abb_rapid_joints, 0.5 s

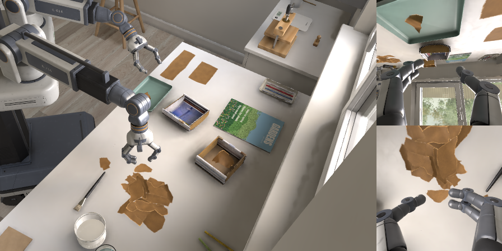R joints 47 91 113 -10 -80 142, 415 -625 818, 0 -26 -97, -99 14 -4, 40, tips 0 -33 133, 12 24 131, -12 24 131. L joints -24 87 8 39 -43 -147, 555 -170 884, 47 -68 -57, 85 51 9, 68, tips 0 42 146, 12 -38 147, -12 -49 147. Torso joints 538. Camera 252 -1340 1881, 27 60 -75, 95 -28 12
T_ROB_R: MoveAbsJ [47.0,90.8,113.0,-10.3,-79.5,142.3], vmax, fine, tool0;
T_ROB_R: g_MoveTo 39.9;
T_ROB_R: Set_thumb [0.0,-33.1,132.7];
T_ROB_R: Set_index [11.5,24.1,130.8];
T_ROB_R: Set_middle [-11.5,23.6,130.7];
T_ROB_L: MoveAbsJ [-24.0,86.7,7.9,39.3,-42.8,-146.5], vmax, fine, tool0;
T_ROB_L: g_MoveTo 68.3;
T_ROB_L: Set_thumb [0.0,42.0,145.7];
T_ROB_L: Set_index [11.5,-37.7,147.0];
T_ROB_L: Set_middle [-11.5,-49.1,146.9];
Set_torso [538.4];

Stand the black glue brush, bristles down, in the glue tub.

T_ROB_R: MoveAbsJ [62.0,89.0,88.7,-2.0,-87.1,152.5], vmax, fine, tool0;
T_ROB_R: g_MoveTo 24.8;
T_ROB_R: Set_thumb [0.0,-21.7,128.8];
T_ROB_R: Set_index [11.5,19.1,129.8];
T_ROB_R: Set_middle [-11.5,18.9,129.7];
T_ROB_L: MoveAbsJ [-24.0,86.7,7.9,39.2,-42.8,-146.5], vmax, fine, tool0;
T_ROB_L: g_MoveTo 68.6;
T_ROB_L: Set_thumb [0.0,41.9,145.8];
T_ROB_L: Set_index [11.5,-38.0,147.0];
T_ROB_L: Set_middle [-11.5,-48.8,146.9];
